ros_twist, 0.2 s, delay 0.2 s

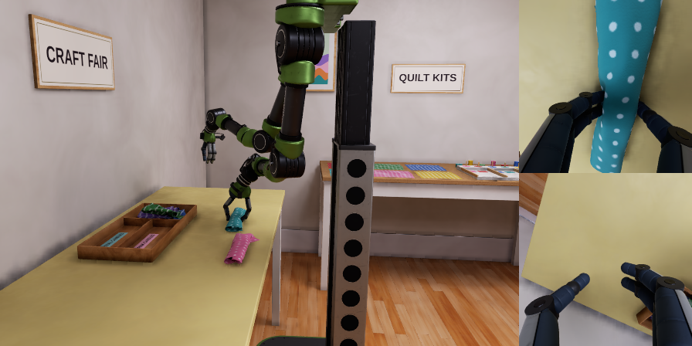R 517 -585 1001, 9 0 -100, -57 82 -5, 44, tips 0 -31 145, 12 30 147, -12 29 147. L 304 -177 819, 0 0 -100, 100 0 0, 40, tips 0 49 145, 12 -8 147, -12 -8 148. Base. Camera 110 1533 1326, 7 -98 -18, -100 -7 1

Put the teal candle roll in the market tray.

right_twist: {linear: {x: 0.000, y: 0.000, z: 0.000}, angular: {x: 0.00, y: 0.00, z: 0.00}}
right_gripper: {position: 0.045}
right_thumb: {thumb_x: 0.000, thumb_y: 0.000, thumb_z: 0.000}
right_index: {index_x: 0.000, index_y: 0.000, index_z: 0.000}
right_middle: {middle_x: 0.000, middle_y: 0.000, middle_z: 0.000}
left_twist: {linear: {x: -0.001, y: 0.001, z: 0.021}, angular: {x: 0.00, y: 0.00, z: 0.00}}
left_gripper: {position: 0.025}
left_thumb: {thumb_x: 0.000, thumb_y: 0.000, thumb_z: 0.000}
left_index: {index_x: 0.000, index_y: 0.000, index_z: 0.000}
left_middle: {middle_x: 0.000, middle_y: 0.000, middle_z: 0.000}
cmd_vel: {linear: {x: 0.000, y: 0.000}, angular: {z: 0.00}}
